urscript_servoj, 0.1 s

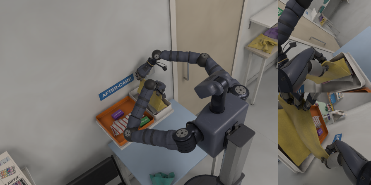R joints 100 15 -92 57 118 -55 -71, 692 17 505, 45 6 -89, -14 99 0, 0, tips 16 42 122, 21 58 125, 4 55 124, -13 52 121, -27 54 110. L joints 72 30 -49 112 79 -85 -16, 487 33 503, 27 3 -96, -10 99 0, 2, tips 16 -40 123, 21 -57 125, 4 -57 125, -13 -52 122, -27 -54 109. Torso joints 880. Base. Camera -460 776 1763, 60 -37 -71, -63 -77 -13
servoj([1.7395, 0.2591, -1.6085, 0.9935, 2.0678, -0.9625, -1.2332]) # right
rq_move(255) # right
set_thumb([0.016, 0.042, 0.122]) # right
set_index([0.021, 0.058, 0.125]) # right
set_middle([0.004, 0.055, 0.124]) # right
set_ring([-0.013, 0.052, 0.121]) # right
set_little([-0.027, 0.054, 0.110]) # right
servoj([1.2540, 0.5198, -0.8629, 1.9555, 1.3743, -1.4880, -0.2819]) # left
rq_move(250) # left
set_thumb([0.016, -0.040, 0.123]) # left
set_index([0.021, -0.057, 0.125]) # left
set_middle([0.004, -0.057, 0.125]) # left
set_ring([-0.013, -0.052, 0.122]) # left
set_little([-0.027, -0.054, 0.109]) # left
set_torso([0.880])
set_base([0.000, 0.000, 0.0000])

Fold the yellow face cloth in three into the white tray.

servoj([1.7253, 0.2862, -1.6089, 1.0180, 2.0634, -0.9538, -1.2416]) # right
set_thumb([0.016, 0.048, 0.121]) # right
set_index([0.021, 0.053, 0.123]) # right
set_middle([0.004, 0.054, 0.124]) # right
set_ring([-0.013, 0.053, 0.121]) # right
servoj([1.2428, 0.5011, -0.8818, 1.9560, 1.3449, -1.4744, -0.2703]) # left
rq_move(255) # left
set_thumb([0.016, -0.047, 0.120]) # left
set_index([0.021, -0.052, 0.123]) # left
set_middle([0.004, -0.056, 0.124]) # left
set_torso([0.881])
set_base([0.000, 0.000, 0.0001])
